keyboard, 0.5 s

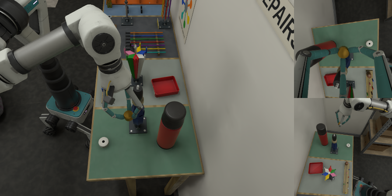R -38 573 312, 18 98 -12, -82 22 53, 25, tips 0 -19 199, 19 11 200, -13 8 198. Base. Camera 911, 3 84 54, 100 -4 0

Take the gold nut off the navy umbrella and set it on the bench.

> a8 f110 s30 i9 e43 l6 x15 index 0 -1 -1
